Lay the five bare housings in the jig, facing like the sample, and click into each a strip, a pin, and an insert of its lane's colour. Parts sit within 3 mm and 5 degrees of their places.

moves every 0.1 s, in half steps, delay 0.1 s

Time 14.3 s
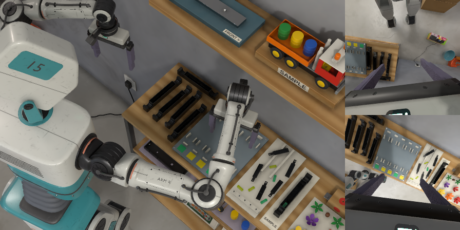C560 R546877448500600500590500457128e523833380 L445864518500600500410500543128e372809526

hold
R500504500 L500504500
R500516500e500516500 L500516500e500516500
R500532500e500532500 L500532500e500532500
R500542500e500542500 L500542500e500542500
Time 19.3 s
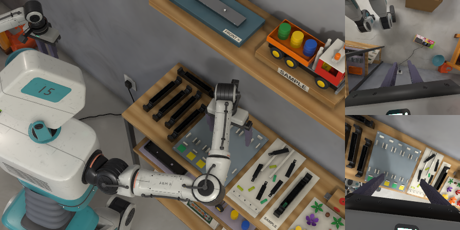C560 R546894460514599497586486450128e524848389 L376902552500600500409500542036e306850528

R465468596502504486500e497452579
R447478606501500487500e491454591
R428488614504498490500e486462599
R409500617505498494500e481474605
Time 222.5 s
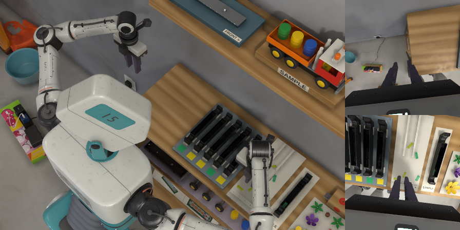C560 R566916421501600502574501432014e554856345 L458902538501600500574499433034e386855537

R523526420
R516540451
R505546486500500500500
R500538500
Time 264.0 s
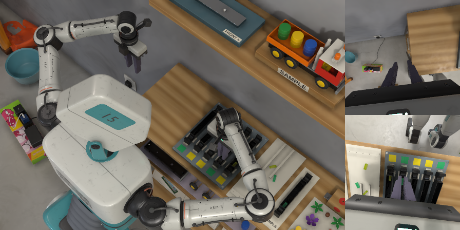C560 R541921452500600499427501568008e561855380 L458902538501600500574499433034e386855537

R501502499
hold
hold
hold
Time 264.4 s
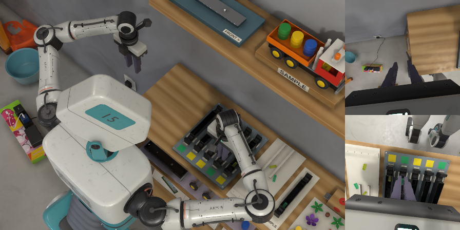C560 R542922452500600500427500568008e561856380 L458902538501600500574499433034e386855537

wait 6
R500500500500500500508
hold
hold
hold
hold
hold
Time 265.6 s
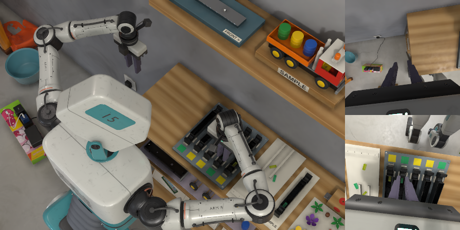C560 R542922452500600500427500568016e561856379 L458902538501600500574499433034e386855537

R508498500
R527498498
R530504498
R513518498
R501524499
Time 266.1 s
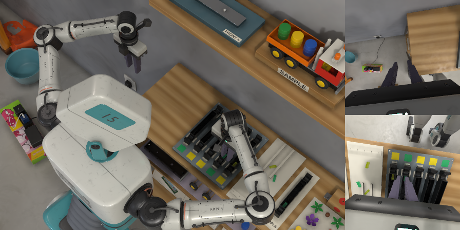C560 R546922452500600500427500568016e561856378 L458902538501600500574499433034e386855537

R500518500
R500512500
R500512500
R500512500
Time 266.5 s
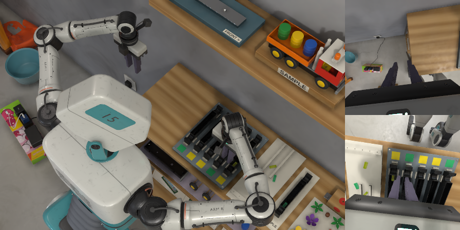C560 R546926452500600500427500568016e561858378 L458902538501600500574499433034e386855537

R500512500
hold
hold
R500480500
R503450494
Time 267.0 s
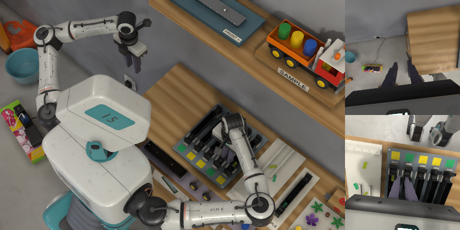C560 R546926451500600500427500568016e561858378 L458902538501600500574499433034e386855537

R516446471500506500500e496474472
R532464445500514500500
R542482432500518500500
R545494429500518500500
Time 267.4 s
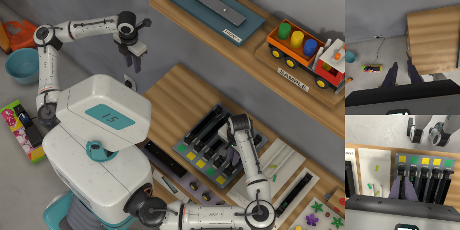C560 R551917443500600500432500573016e561855371 L458902538501600500574499433034e386855537

R543500431500518500500
R542504429499518499500
R540514431499518499500
R536524441500516500500
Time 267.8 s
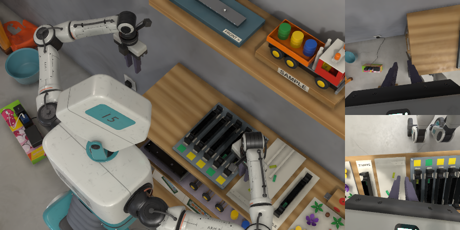C560 R561917428500600500443500582016e558857355 L458902538501600500574499433034e386855537

R522540465
R507548490497502500500
R500532500e502500504
hold
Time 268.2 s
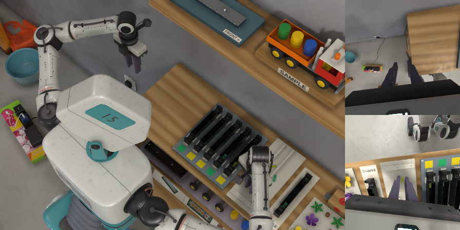C560 R565926421500600499447500585016e555861347 L458902538501600500574499433034e386855537

hold
hold
hold
R500506500
R499512499500502500500
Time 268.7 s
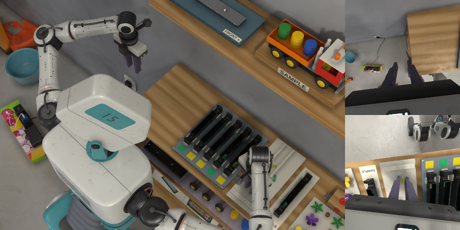C560 R565926421500600500447500585016e556860347 L458902538501600500574499433034e386855537

R499514499
R499512501
hold
R500502500
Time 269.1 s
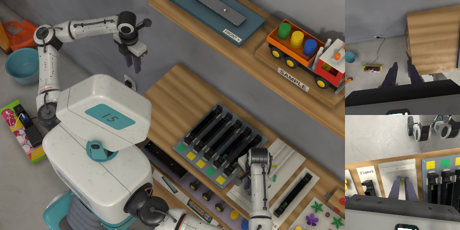C560 R564929421500600499448500585016e556861347 L458902538501600500574499433034e386855537

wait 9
R500500500500500500496
hold
hold
hold
R500500500500500500497
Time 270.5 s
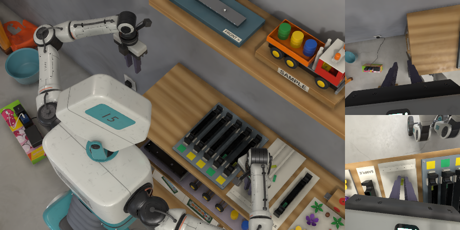C560 R564929421500600499448500585012e555861347 L458902538501600500574499433034e386855537

hold
R500500500500500500497
hold
R500480500
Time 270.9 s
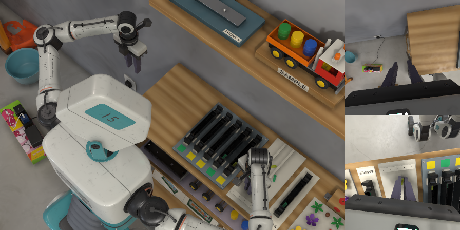C560 R564929421500600499448500585008e555861347 L458902538501600500574499433034e386855537

R500446500
R486436517501498499500
R463452545500492500500
R447474565499486501500
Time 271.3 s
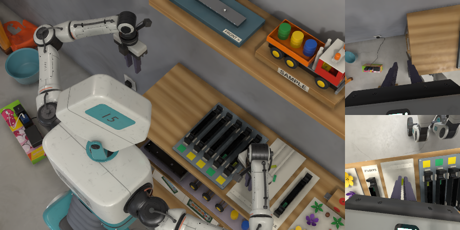C560 R563920423501600500447500585008e556859348 L458902538501600500574500433034e386855537

R441492574500484500500e519480573
R440500575500484500500e516482576
R441500574500484500500e512486580
R441502574501484501500e507488583
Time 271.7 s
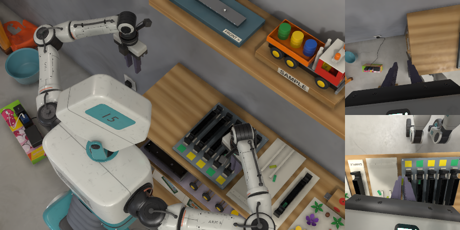C560 R551916438501600500438501578008e560855364 L458902538500600500574500433034e386855537

R440500575501484501500
R444506568501486501500
R451518561501488501500
R467526543501492501500
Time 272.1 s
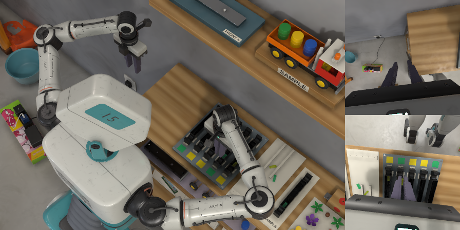C560 R537917454500600499429501571008e561853383 L458902538500600500574500433034e386855537

R485524519
R497516503
R501508499
hold
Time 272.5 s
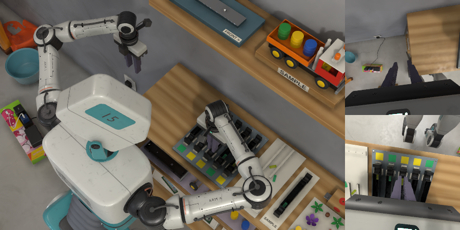C560 R533922460500600500427500568008e560855390 L458902538501600500574500432034e386855537

hold
hold
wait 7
R500500500500498500508
hold
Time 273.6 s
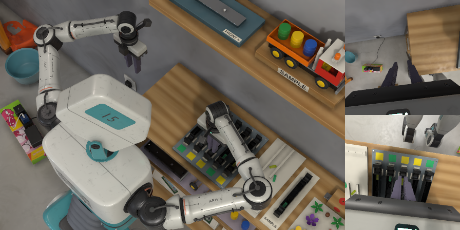C560 R533922460500600500427500568008e560855390 L458902538501600500574499433034e386855537

hold
hold
hold
hold
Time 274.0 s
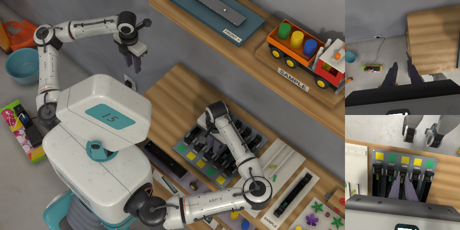C560 R533922460500600500426500567016e560855390 L458902538501600500574499433034e386855537

R508500500
R525498499
R528504499
R516516498
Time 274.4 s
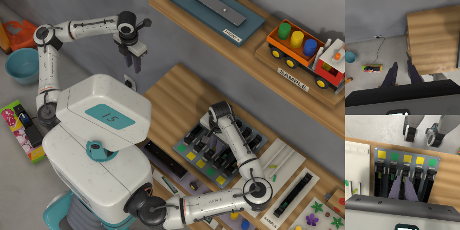C560 R536922460500600500426500567016e560856389 L458902538501600500574499433034e386855537

R504522498
R499520499e500500500
R499516499
R499512501
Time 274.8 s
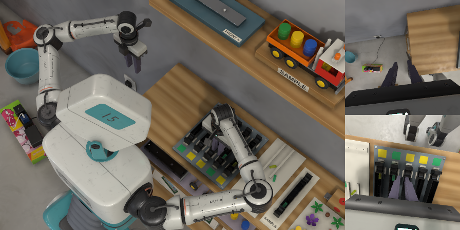C560 R537926459500600500426500567016e560857388 L458902538501600500574499433034e386855537

R500512500
hold
hold
R500494500499502499500
R500478500
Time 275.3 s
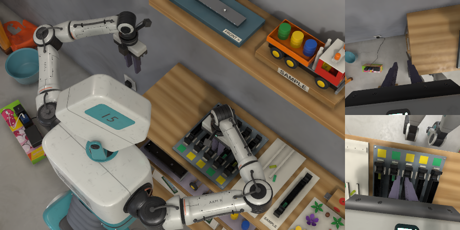C560 R537927460500600500426499567016e560857388 L458902538501600500574499433034e386855537

R500464500
R500464500
R500478500
hold
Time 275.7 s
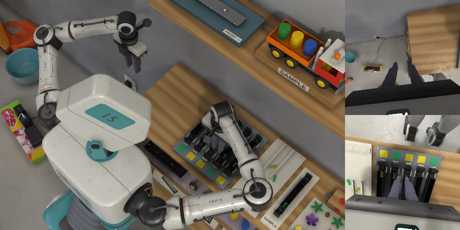C560 R537920460500600500427500568016e560854388 L458902538501600500574499433034e386855537

hold
hold
R520492494500516500516
R541484489500534500500
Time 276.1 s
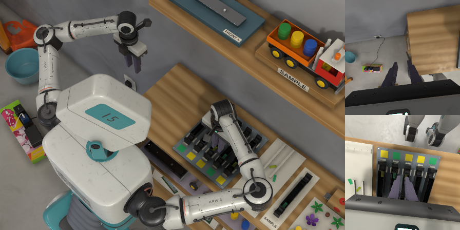C560 R538919459500600500428500569016e560854388 L458902538501600500574499433034e386855537

R555484483500548500500
R565490481500558500500
R569496480500560500500e501494470
R569500480500560500500
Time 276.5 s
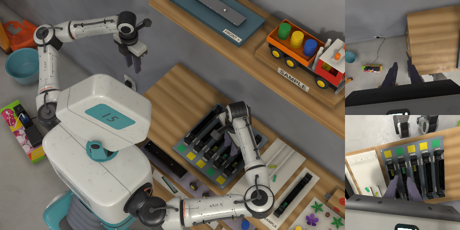C560 R551916456500600500460500592032e561854382 L458902538501600500574499433034e386855537

R566500480500560500500
R566500480499560499500
R567500478499560499500
R569502480501560499500
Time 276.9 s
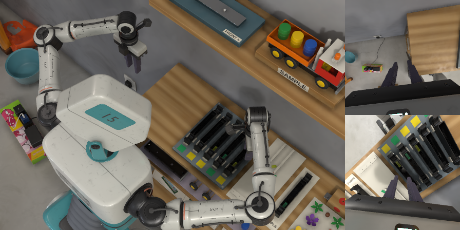C560 R566916451499600500506500600032e561854377 L458902538501600500574499433034e386855537

R569502480501560499500e500498489
R569502480499560499500e498494493
R567512481499560499500
R562526481499556499500
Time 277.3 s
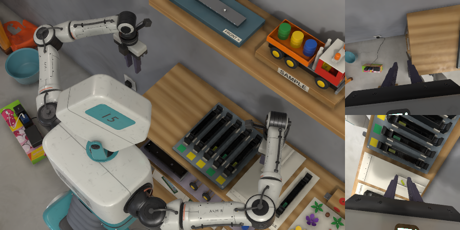C560 R581917447500600500551500586032e561854375 L458902538501600500574499433034e386855537

R539542488500534500500
R511548497501510499500
R500532500
hold
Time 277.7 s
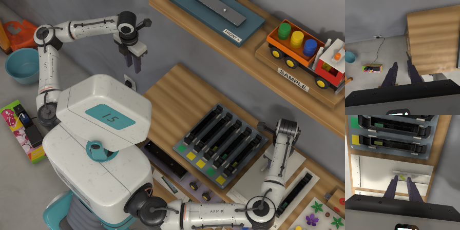C560 R588926445500600500568500574032e561857375 L458902538501600500574499433034e386855537

R500500500
R500500500500500500500
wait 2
R500508500
R500516500
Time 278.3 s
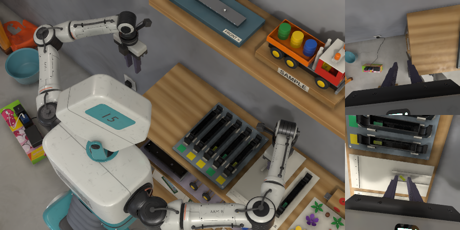C560 R588926445500600500568500574032e561858374 L458902538501600500574499433034e386855537

R500520500500502500500
R500516500
R500508500
hold
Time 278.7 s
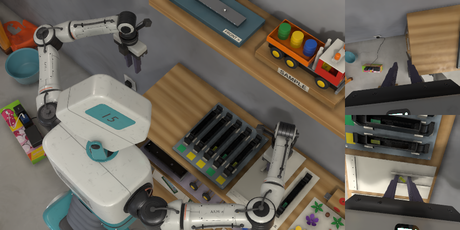C560 R588930445500600500568500573032e561859374 L458902538501600500574499433034e386855537

hold
R500500500500500500496
hold
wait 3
R500500500500500500496
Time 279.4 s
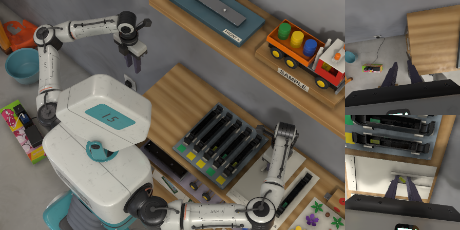C560 R588930445500600500568500573028e561860374 L458902538501600500574499433034e386855537

hold
R500500500500500500496
hold
R500500500500500500496
R500498500
R497486503
R490474510
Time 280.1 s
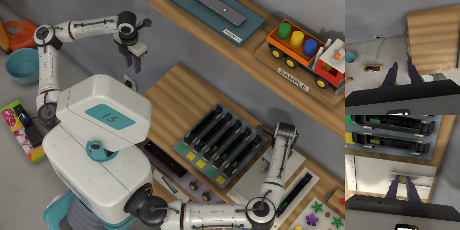C560 R588930445500600500568500573025e561860374 L458902538501600500574499433034e386855537

R475480526e499484518
R463494539500498500500
R467506532
R482512516
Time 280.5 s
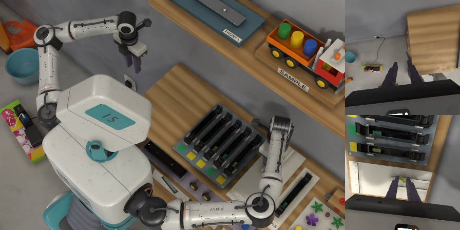C560 R583927450500600500568500573025e561857378 L458902538501600500574499433034e386855537

R495516506
R499518501
R500512500
R500504500
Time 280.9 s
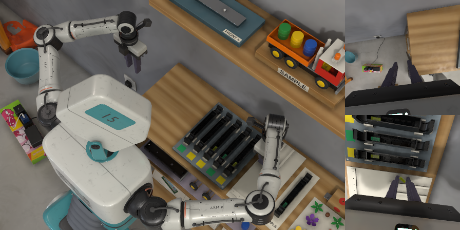C560 R581930452500600500568500574025e561858379 L458902538501600500574499433034e386855537

hold
hold
R500500500500500500510
R500500500500500500507
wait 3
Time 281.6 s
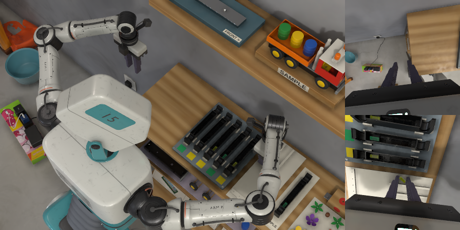C560 R581930452500600500568500574032e561859379 L458902538501600500574499433034e386855537

hold
R500490500
R500472500
R500468500
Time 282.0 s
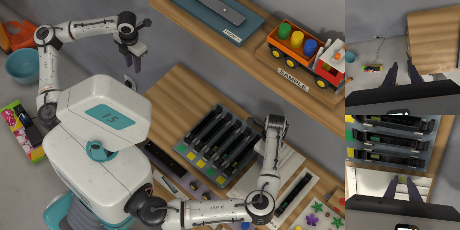C560 R581929452500600500568500574032e561858379 L458902538501600500574499433034e386855537

R500484500
hold
R500500500
hold
R496500504500500500496
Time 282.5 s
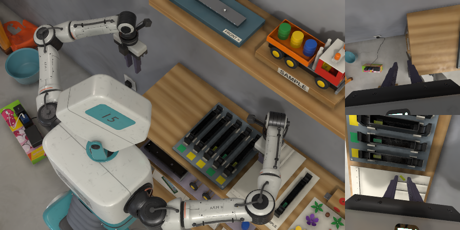C560 R581925452500600500568500574032e561857379 L458902538501600500574499433034e386855537

R490504510
R488506510
hold
R499500501500500500496
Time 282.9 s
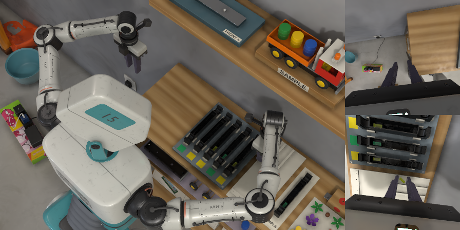C560 R579926454500600500568500574028e561857381 L458902538501600500574499433034e386855537

hold
R500500500500500500496
hold
R500500500500500500496
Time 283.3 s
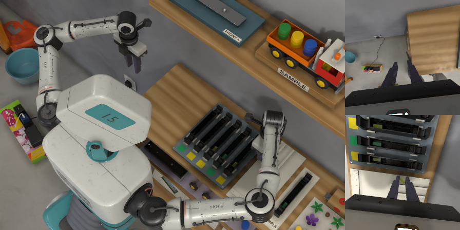C560 R579926454500600500568500573020e561857381 L458902538501600500574499433034e386855537

hold
hold
hold
R499498499500474500500
R498496496500448500500
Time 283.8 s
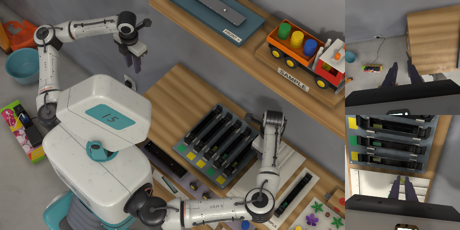C560 R579926454500600500566500575016e561857381 L458902538501600500574499433034e386855537

R498496493500440500500e500492494
R498498493500440500500
R498500496500440500500
R498502496500440500500
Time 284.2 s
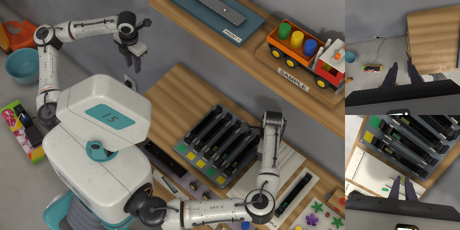C560 R578925453500600500525500597016e561857379 L458902538501600500574499433034e386855537

R498502496500440500500
R498504493500446500500
R498504496500466500500
hold
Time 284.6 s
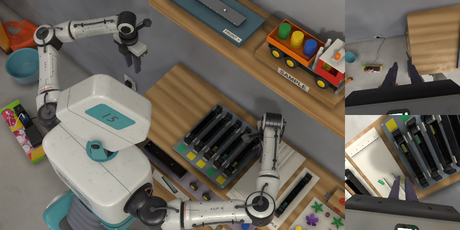C560 R578926451500600500484500599016e561858378 L458902538501600500574499433034e386855537

hold
hold
hold
R500506500
R500512500500502500500
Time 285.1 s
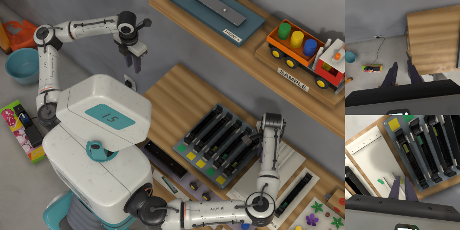C560 R578926452500600500482500598016e561858378 L458902538501600500574499433034e386855537

R500514500
R501512501500502500500
hold
R500502500
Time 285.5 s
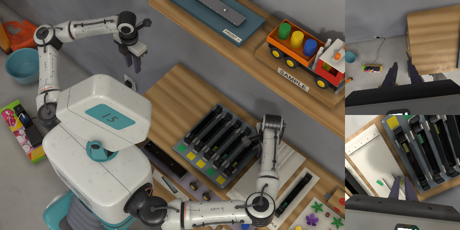C560 R578929452500600500483500599016e561859378 L458902538501600500574499433034e386855537

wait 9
R500500500500500500496
hold
hold
hold
hold
R500500500500500500497
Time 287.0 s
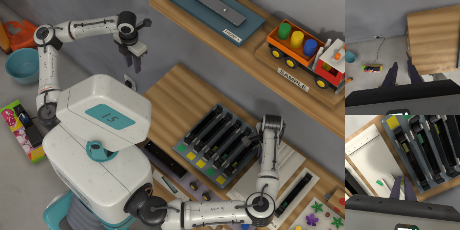C560 R578929452500600500483500599012e561859378 L458902538501600500574499433034e386855537

hold
R500500500500500500497
hold
hold
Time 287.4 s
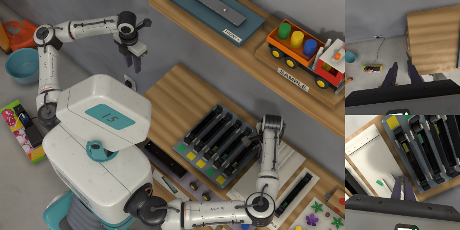C560 R578929452500600500483500599008e561859378 L458902538501600500574499433034e386855537

R500482500
R500448500e499474504
R479434508500492500500e497470506
R437450520500478500500e498478511
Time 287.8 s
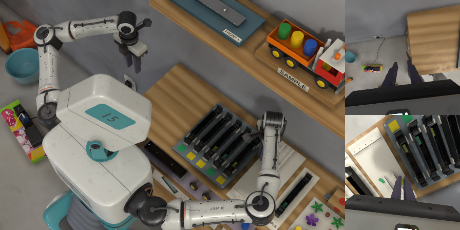C560 R578921452500600500482500598008e561857378 L458902538501600500574500433034e386855537

R407474528500468500500e498486520
R399490531500466500500e497486527
R396500531499464501500
R398500533499464501500
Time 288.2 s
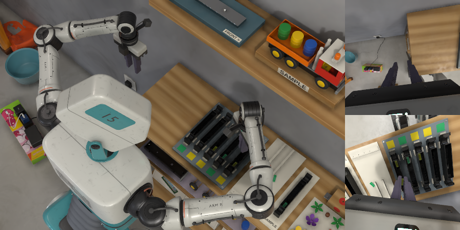C560 R557916458501600500459500591008e561853382 L458902538501600500574500433034e386855537

R398500533500464500500
R396500531501464501500
R403508530500468503500
R414520527499472501500e487502554
